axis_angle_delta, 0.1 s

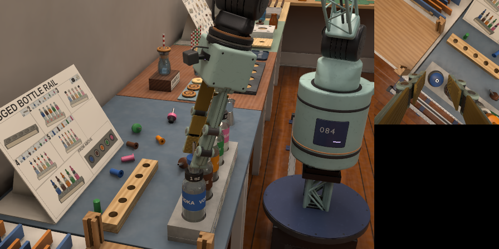R 947 -358 219, 13 -23 -96, -87 -50 0, 56. Base. Camera 1703 -175 665, -87 -23 -44, -26 97 0

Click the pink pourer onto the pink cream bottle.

position: 0.0 0.0 0.5; rotation: 0.95 0.28 0.13 0.1
base: 0.0 0.0 0.0
